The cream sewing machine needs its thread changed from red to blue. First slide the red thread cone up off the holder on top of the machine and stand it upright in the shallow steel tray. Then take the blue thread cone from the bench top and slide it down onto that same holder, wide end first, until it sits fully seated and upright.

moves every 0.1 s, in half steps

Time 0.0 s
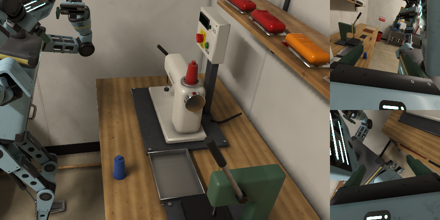C535 R392606515510573568584531455110e358621433 L405617593515506401401496484110e399687673

R500500500500500500478
R504506498502502498500
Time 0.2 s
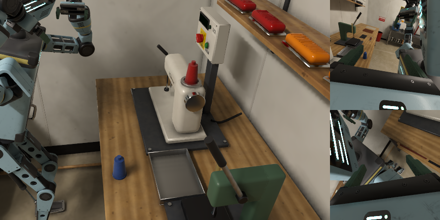C535 R392606515510573568584531455101e358621433 L405617593515506401401496484110e399687673

R507518493504504496500
R518538482507510491500
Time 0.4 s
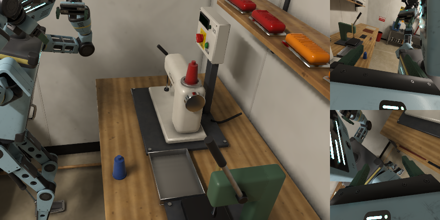C535 R393609514513571569583530454088e359624431 L405617593515506401401496484110e399687673

R533558471513516487500
R543568466516518482500
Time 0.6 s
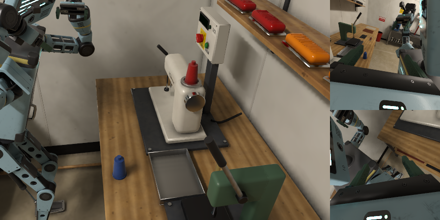C535 R398616510521566572582528450088e362634427 L405617593515506401401496484110e399687673

R549568469516516482500
R554564475516516482500
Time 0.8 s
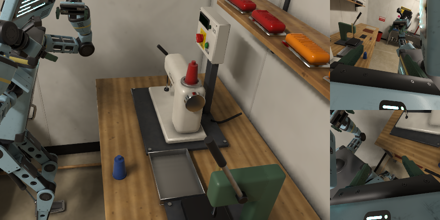C535 R403623507530560575581526447088e371649424 L405617593515507401401496484110e399687673

R568564480516516482500
R581562483518516480500e604644541
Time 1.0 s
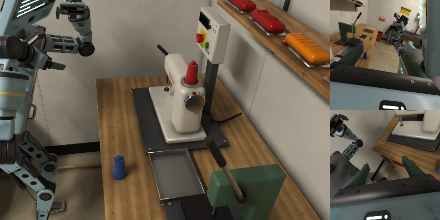C535 R411629506538552577579524444088e384665426 L405617593515506401401496484110e399687673

R593556485516516482500e572626546
R602548491515514485500
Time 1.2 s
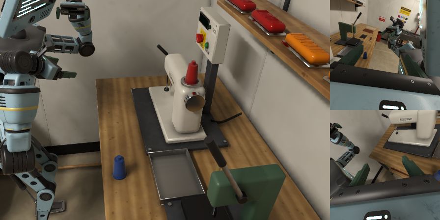C535 R421635504546544577577523441088e393679432 L405617593515507401401496484110e399687673

R606536500511514485500
R611528508509514487500
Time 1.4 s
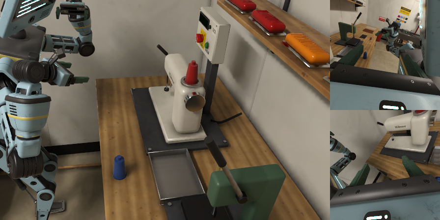C535 R433638505552538577575522438088e396688436 L405617593515507401401496484110e399687673

R614520514505512491500
R614516518501512494500e513498507
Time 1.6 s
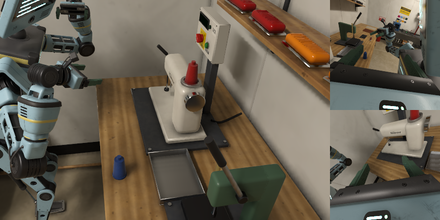C535 R445640507555536575574522436088e397691437 L405617593515507401401496484110e399687673

R614508522499514494500e518478504
R613504526498516496500e529466505
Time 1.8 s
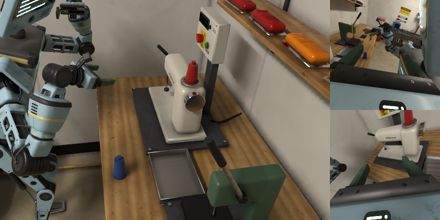C535 R457641510560535572571520432088e399689438 L405617593515506401401496484110e399687673

R613502528496518498500e543460514
R611502530494518501500e559466531
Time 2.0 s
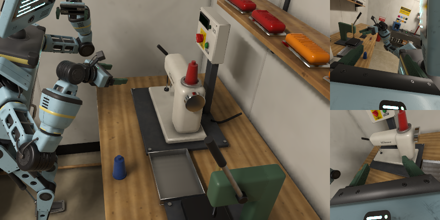C535 R469641513564536568566519428088e404685440 L405618593515506401401496484110e399688673

R609496532492520501500e573470548
R610496534490522503500
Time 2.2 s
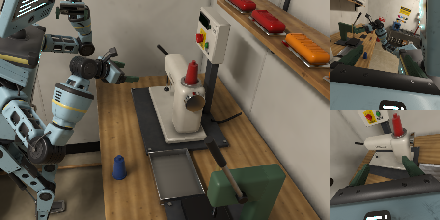C535 R480640517568539562561517423088e411682445 L405618593515506401401496484110e399687673

R610498536488524505500
R608494538488524505500
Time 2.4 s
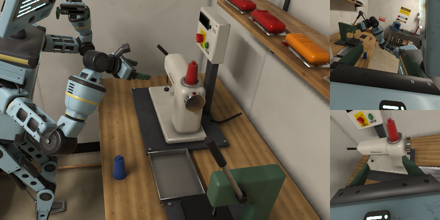C535 R491640522572542555554515417088e420679452 L405617593515506401401496484110e399687673

R606494538486526505500
R604496539485528507500
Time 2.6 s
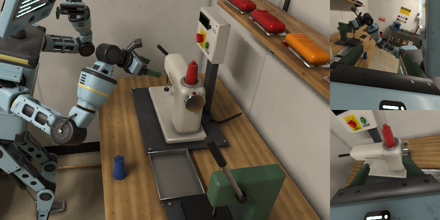C535 R503639527576547546546512412088e427675461 L405617593515506401401496484110e399687673

R604496539485530507500
R600496537485532507500
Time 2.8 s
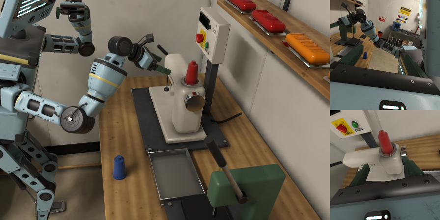C535 R513639532578551535536508407088e433669471 L405617593515506401401496484110e399687673

R587496532485530507500
R571496526487526507500
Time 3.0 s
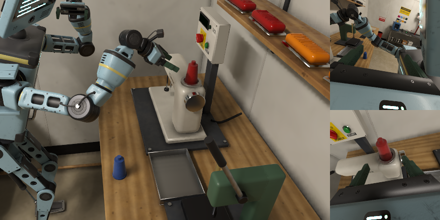C535 R522638536580555524526504404088e437663481 L405617593515506401401496484110e399687673

R550498516490520505500
R531500505494512503500
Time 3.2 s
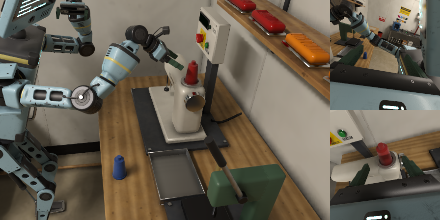C535 R526638538580557517520501402088e439658488 L405617593515506401401496484110e399687673

R516502497496506500500
R506500495
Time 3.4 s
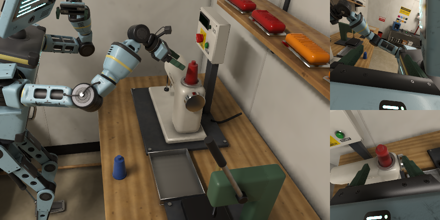C535 R527638538580558515519500402088e439657490 L405617593515506401401496484110e399687673

hold
hold
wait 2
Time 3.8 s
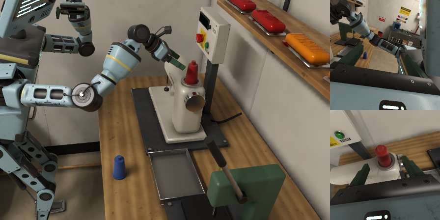C535 R527638538580557515519500402088e439657490 L405617593515506401401496484110e399687673

R502502498
hold
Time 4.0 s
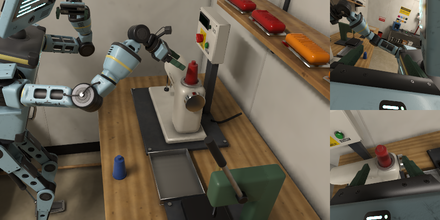C535 R528638538580557515519500402088e439657490 L405617593515506401401496484110e399687673

hold
hold
R508506501500500500488
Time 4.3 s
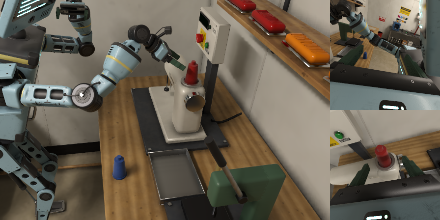C535 R528638538580557515519500402088e439657490 L405617593515506401401496484110e399687673

R518514504
R535524509
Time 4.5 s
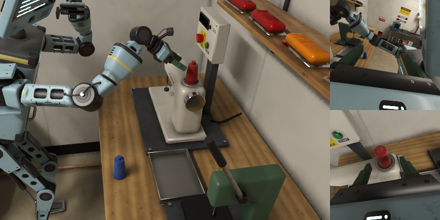C535 R530640538580557515519500402076e439657491 L405617593515506401401496484110e399687673

R547532514
R554536517
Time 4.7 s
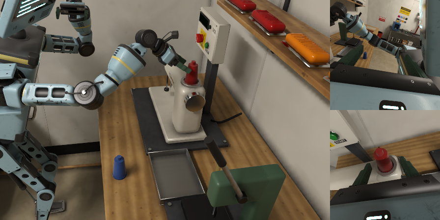C535 R536644540580558515519500402076e440657494 L405617593515506401401496484110e399687673

R556536517
R549530514
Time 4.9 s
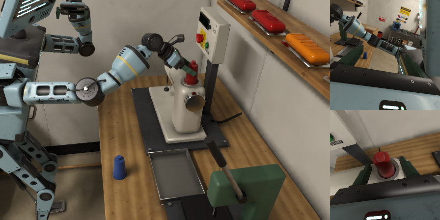C535 R542648542580558515519500402076e440656499 L405617593515506401401496484110e399687673

R539524510
R525514506
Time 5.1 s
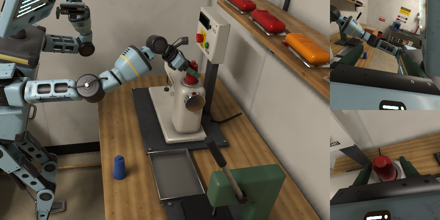C535 R546650543580558515519500402076e440655503 L405617593515506401401496484110e399687673

R514508503
R506504501
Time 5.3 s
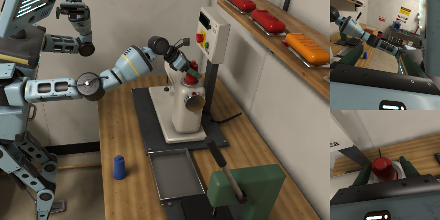C535 R547650543580558515519500402076e440654505 L405617593515506401401496484110e399687673

R502502502500502500500
hold
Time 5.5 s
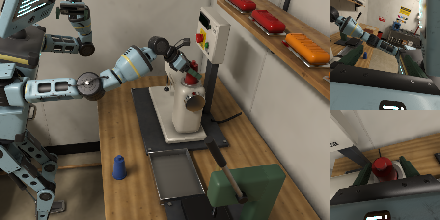C535 R547651544580558515518500402076e440654505 L405617593515506401401496484110e399687673

hold
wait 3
R500498500
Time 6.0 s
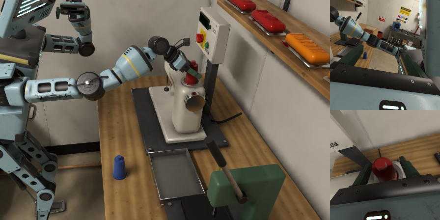C535 R547651544580558515518500402076e440654506 L405617593515506401401496484110e399687673

hold
hold
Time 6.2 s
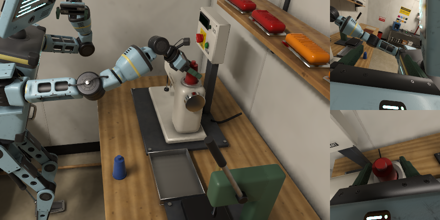C535 R547650544580558515518500402076e440654506 L405617593515506401401496484110e399687673

hold
R500500500500500500460
R500500500500500500460
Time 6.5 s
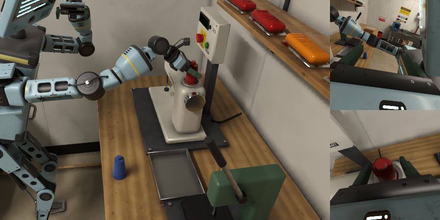C535 R547650544580558515518500402071e440654506 L405617593515506401401496484110e399687673

R500500500500500500460
R500500500500500500460
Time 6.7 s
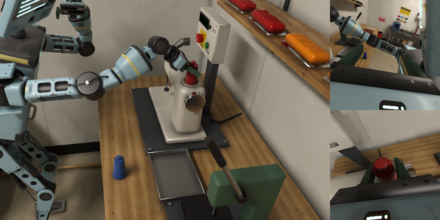C535 R547650544580558515518500402042e440654506 L405617593515506401401496484110e399687673

R500500500500500500460
R500500500500500500490
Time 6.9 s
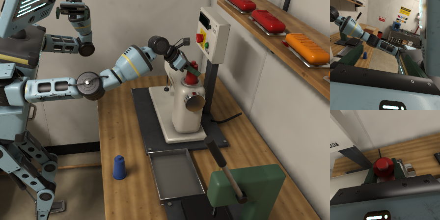C535 R547650544580558515518500402036e440654506 L405617593515506401401496484110e399687673

R500494500500500500490
R500482500500500500490
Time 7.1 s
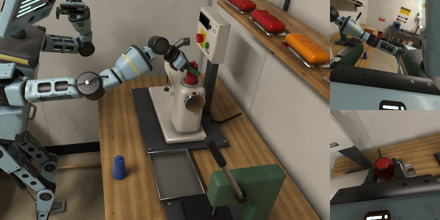C535 R547650544580558514518500402036e440653506 L405617593515506401401496484110e399687673

R499464494
R497448484
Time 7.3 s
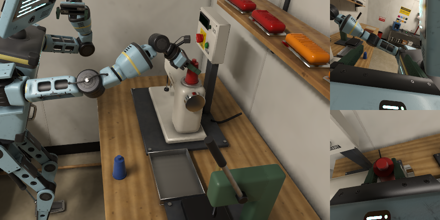C535 R547647543580558514518500402036e440651507 L405617593515506401401496484110e399687673

R493452463
R488470431500502500500
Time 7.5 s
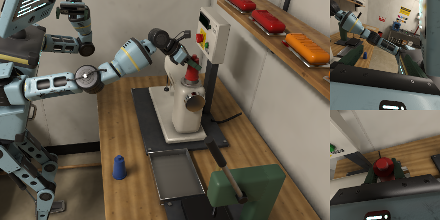C535 R546641540580558514518500402036e439647506 L405617593515506401401496484110e399687673

R485490405
R482502393502502500500
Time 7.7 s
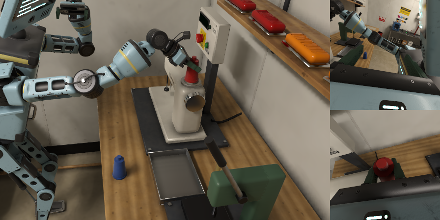C535 R545640530581558513517499401036e439649498 L405617593515506401401496484110e399687673

R482512395502504500500
R483522397
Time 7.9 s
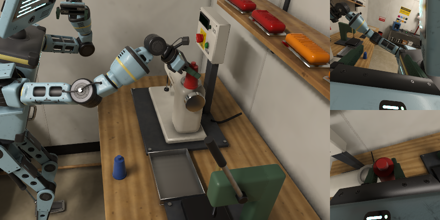C535 R543641518581557513516500401036e439653488 L405617593515506401401496484110e399687673

R483534401500502502500e484544431
R483546403500504500500
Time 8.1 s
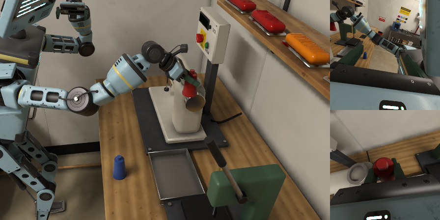C535 R541644507581558512515500401036e437657480 L405617593515506401401496484110e399687673

R486558411500504500500
R486564417500504500500
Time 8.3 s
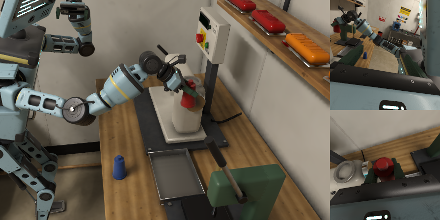C535 R540650497581557511513500401036e434663473 L405617593515506401401496484110e399687673

R487568421500504500500
R487574423500504500500
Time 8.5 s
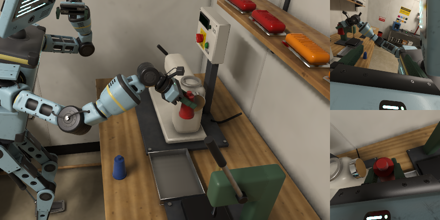C535 R539656491581557510512500401036e431668466 L405617593515506401401496484110e399687673

R487576425500504500500
R487576427500504500500
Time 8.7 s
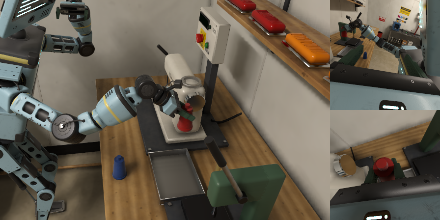C535 R538666481582557508510500401036e427673461 L405617593515506401401496484110e399687673

R488578431498504500500
R488582437
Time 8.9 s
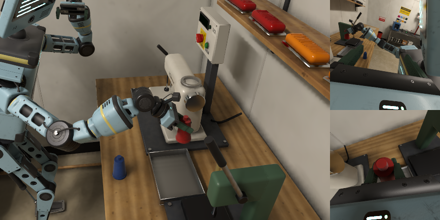C535 R537675473582557507509500400036e423677456 L405617593515506401401496484110e399687673

R489586445500504500500
R491588451
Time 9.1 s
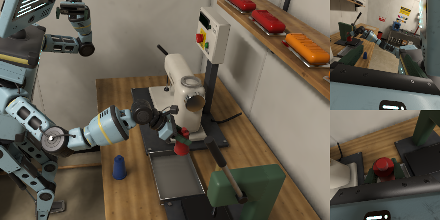C535 R536684467582557506507500400036e419681452 L405617593515506401401496484110e399687673

R493592463
R494594474
